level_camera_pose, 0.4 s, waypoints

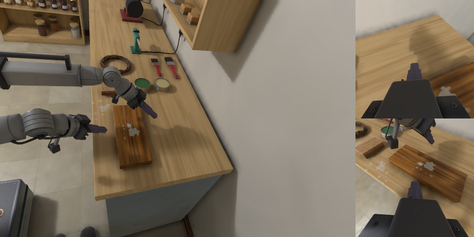R -147 609 450, 50 68 53, 73 0 -68, 0. L 38 609 563, 73 68 -1, -1 0 -100, 0. Camera 676, 17 72 67, 97 -23 0
R463652362550568553573500432000 L509652391573568499499500400000

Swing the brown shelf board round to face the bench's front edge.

R466659363542579545573500432000 L508658390562579499499500400000
